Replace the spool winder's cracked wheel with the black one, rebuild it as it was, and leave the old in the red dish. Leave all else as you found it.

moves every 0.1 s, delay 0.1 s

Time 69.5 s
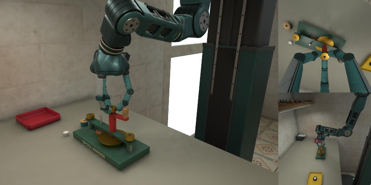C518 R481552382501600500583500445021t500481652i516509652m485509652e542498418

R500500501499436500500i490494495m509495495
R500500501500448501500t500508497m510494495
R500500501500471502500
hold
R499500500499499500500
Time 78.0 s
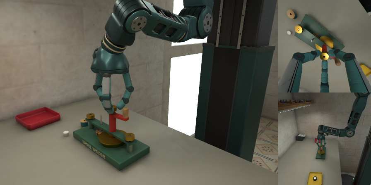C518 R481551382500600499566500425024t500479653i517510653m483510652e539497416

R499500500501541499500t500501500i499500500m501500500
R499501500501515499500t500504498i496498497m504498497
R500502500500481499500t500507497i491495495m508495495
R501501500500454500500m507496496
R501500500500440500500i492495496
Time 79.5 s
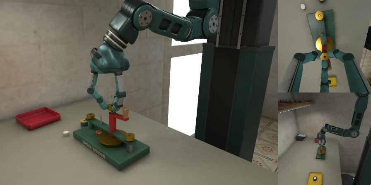C518 R481551382500600500599500512021t500481652i516509652m484509652e549499426

hold
hold
R500491500
R501482500
R506476498500498500500
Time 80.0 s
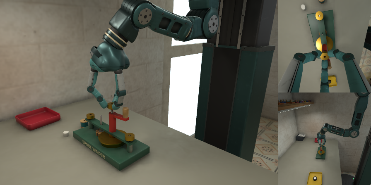C518 R481547382500600500599500512021t500481652i516509652m484509652e549499426

R513478495500496500500
R527488490500492500500
R539500485500488500500m506498498
R548511481500484500500m506498498
R552517480500483499500t500506497i491495496m507497497
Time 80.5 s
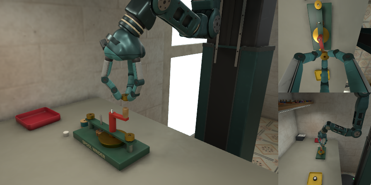C518 R499544375499600500595501531021t500481652i516509652m484509652e554498431

R553523480500483499500t500507497i490495495m509497496
R549528481500485499500t500508496i489494494m510496495
R537535486500488499500m510496496
R524540490499492499500m509497496
R511545495t500507497i489494495m509497496
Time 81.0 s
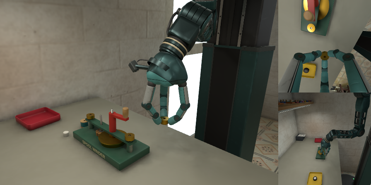C518 R517559368500600500587500550020t500482652i516509652m484509652e554498439

R504546499m509497496
R500538500m510497496
R500526500i488494494m510497496
R500512499i488494494m510497496
R500504500t500506498i490495496m508498497
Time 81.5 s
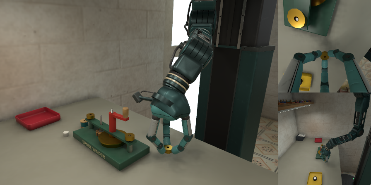C518 R519575367500600500586500551020t500482652i516509652m484509652e553498436

Rt500505498i491496496m506499498
Ri491496496m506499498
Ri491496496m506499498
Ri491496496m507499497
Ri491496496m507499497
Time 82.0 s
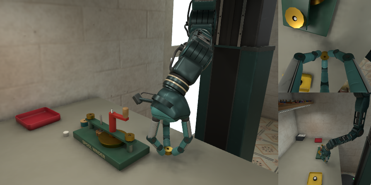C518 R518575367500600500586500551021t500481652i516509652m484509652e553498436

Ri491496496m507499497
R500501500i491496496m507499498
R500506500i491496496m506499498
R500512500i491496496m507499498
R500514500t500505498i491496496m507499497
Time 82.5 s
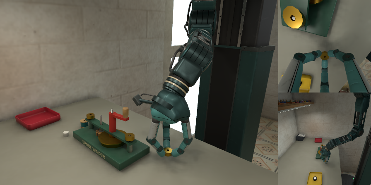C518 R519579368500600500586500551021t500481652i516509652m484509652e553498436

R500511500t500504499i493497497m505499498
R500506499t500501499i498499499m502500499
Rt500499500i501500500m499500500
Rt500499500i501501500m499501500
Rt500498500i502501500m498501500
Rt500498500i502501500m498501500
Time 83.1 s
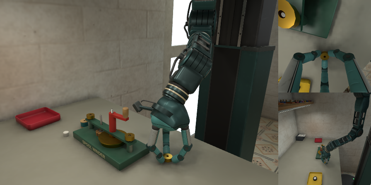C518 R519581367500600500586500551026t500479652i518511652m482510652e553498434

Rt500497500i502501500m497502500
Ri503501500
hold
R500498500t500499500
R500491500
R500481500
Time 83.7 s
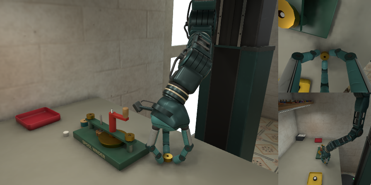C518 R519580367500600500586500551031t500476652i521512652m480512652e553498435

R500466500m499500500
R500453500
R500447501
R498448501501501500500i499499500
R491457504501507500500i499500500
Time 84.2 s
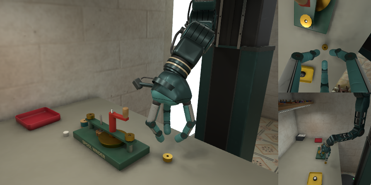C518 R518557368500600500586500550032t500476652i521512652m479512652e554498439

R484468506500514500500
R479478508500518500500
R477484508501518500500
R477488508501518500500
R478490509501519500500
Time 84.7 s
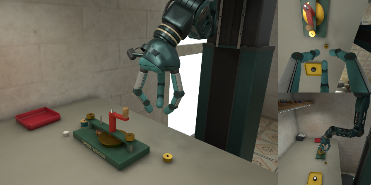C518 R510546371500600500596500527031t500476652i520512652m479512652e554498434

R478492508500519500500
R478493508500519500500
R477493509501519501500
R477493509501519501500
R477493508500518500500
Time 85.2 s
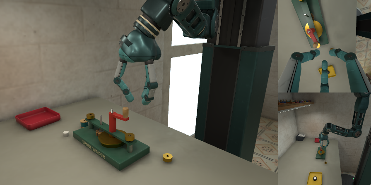C518 R497541376500600500599500490031t500476652i520512652m479512652e551499427

R478494508500518500500
R478495509501519500500
R478497509501519500500
R477502509500519500500
R479508508500517501500
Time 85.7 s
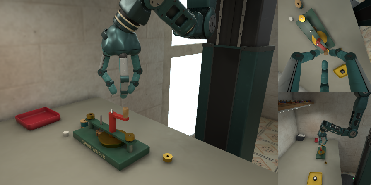C518 R485540380500600500591499458031t500476652i520512652m479512652e544498420

R486521505500512501500
R493531503500506500500
R498532502
R500524500
R500514500500500501500
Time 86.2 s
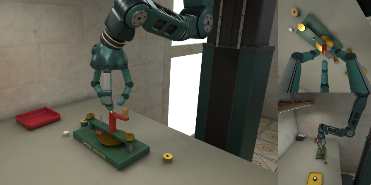C518 R481552382501600500585499448031t500476652i520512652m479512652e543498419

R500505500
hold
hold
hold
R500508500
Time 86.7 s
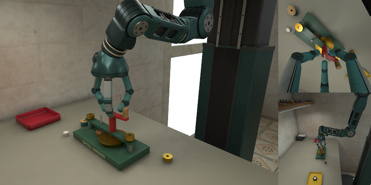C518 R481554382500600500585500448031t500476652i520512652m479512652e543498419

R500517500500501500500
R500522500
R499520499500501500500
R500512499
R500504500
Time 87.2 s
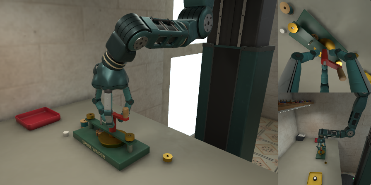C518 R481562382500600500584500446031t500476652i520512652m479512652e542498419

hold
Rt500502500i498499500m502499500
Rt500508500i496498500m507496500
Rt500509500i496497500m508495500
Rt500504500i496497500m504498500
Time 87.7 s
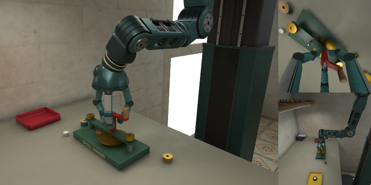C518 R481562382500600500584500446020t500483652i517510653m485509652e543498419

Rt500503500i496497500m504498500
Rt500502499i497498499m503498499
Rt500506497i493496496m508496496
Rt500508497i492495495m509495495
Rt500509496i490494494m511494494
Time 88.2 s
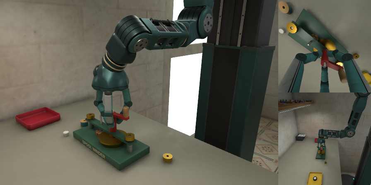C518 R481562382500600500584500446015t500485652i514508652m486508652e543498419

Rt500510496i489494494m512493493
Rm513493493
Rt500510495
Ri488493493
R500499500m514492492
R500492500t500510495i487493493
R500483500t500511495
R501477500t500511494i487492492m515492491
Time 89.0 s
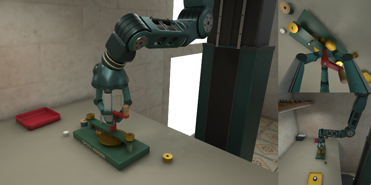C518 R481558382500600500584500446014t500485652i514508651m487508652e543498419

R501475500
R500474500i486492492m516491491
R500474500t500512494
R500475500
R500479501501501500500i485492491m516491490
